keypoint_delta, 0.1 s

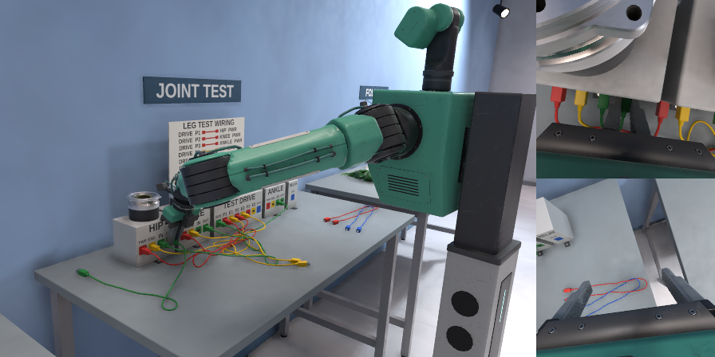R 430 244 1839, -27 93 27, 70 0 72, 110. L -270 479 1211, -29 93 21, 59 0 81, 14. Camera 537, 1 22 97, 100 -4 0

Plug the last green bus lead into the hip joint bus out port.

R500500500500500500500501500 L500500501507500511491500488
